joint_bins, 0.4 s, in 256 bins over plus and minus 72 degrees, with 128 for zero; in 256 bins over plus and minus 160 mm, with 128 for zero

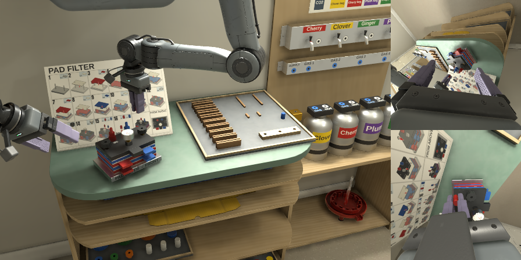R joints -9 19 -61 116 6 -95 106, 175 -9 163, 0 0 -100, -75 -66 0, 13. L joints -51 63 -90 117 57 11 30, -138 175 244, 41 -54 -73, 35 84 -43, 94. Torso joints 737. Base. Camera -954 -77 735, 85 -9 -51, -12 -99 -1

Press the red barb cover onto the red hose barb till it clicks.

140 118 100 118 126 125 148 24 128 128 128 128 128 128 128 255 129 128 128 128
